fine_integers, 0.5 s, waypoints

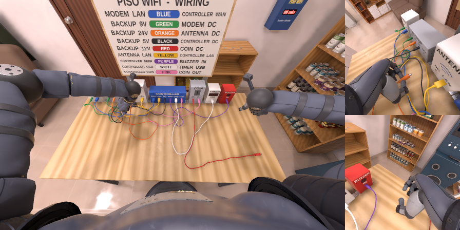R 450 -421 157, 34 4 -94, 10 -99 0, 12, tips 17 28 106, 18 66 108, 7 43 74, -10 40 66, -22 39 60. L 591 194 74, 22 -17 -96, -8 -98 16, 0, tips 19 -35 106, 19 -55 108, 6 -45 62, -10 -43 56, -22 -42 51. Base. Head -6 54. Camera 123 -8 618, 58 -6 -81, -11 -99 0
44966,-42066,15701,-30692,-1575,-5435,1190,1713,2800,10626,1777,6638,10773,659,4342,7429,-1028,4031,6617,-2156,3862,5984,59056,19363,7368,29568,-877,3341,16,1929,-3517,10587,1860,-5541,10767,649,-4526,6238,-1002,-4320,5594,-2205,-4210,5072,0,0,0,-1069,9480

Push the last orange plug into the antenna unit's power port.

44934,-42054,15718,-30698,-1576,-5437,1232,1638,2781,10657,1735,6717,10718,660,4343,7439,-1032,4038,6622,-2128,3858,5987,60917,18515,6789,27422,-987,3628,0,2038,-4128,10269,1961,-5062,10475,649,-4502,6288,-1013,-4343,5590,-2169,-4211,5062,-2,0,-1,-1097,9480
